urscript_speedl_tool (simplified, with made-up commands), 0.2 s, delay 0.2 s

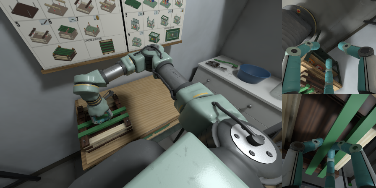R -196 476 284, -2 100 5, 46 5 -88, 15, tips 0 -23 146, 7 10 142, -6 10 142. L -486 418 -80, 0 100 0, -95 0 -30, 49, tips 0 33 147, 28 -17 146, -28 -16 147. Base. Head -34 46. Camera 715, 0 72 70, 100 0 0

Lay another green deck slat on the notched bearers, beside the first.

right: speedl(in_tool([-0.007, 0.002, 0.004, 0.00, 0.00, 0.00]), a=5)
right: rq_move(255)
right: set_thumb([0.000, 0.002, -0.005])
right: set_index([-0.005, -0.003, -0.005])
right: set_middle([0.000, 0.000, -0.006])
left: speedl(in_tool([0.000, 0.000, 0.000, 0.00, 0.00, 0.00]), a=5)
left: rq_move(167)
left: set_thumb([0.000, 0.000, 0.000])
left: set_index([0.000, 0.000, 0.000])
left: set_middle([0.000, 0.000, 0.000])
set_base([0.000, 0.000, 0.00])
set_head([0.00, 0.00])
